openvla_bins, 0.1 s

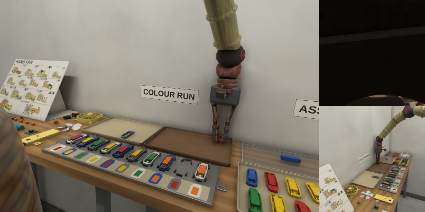R 215 107 641, -4 97 24, 89 14 -44, 13. Base. Camera 267, 4 -97 -22

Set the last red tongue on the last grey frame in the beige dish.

125 123 127 128 128 128 16 128 128 128
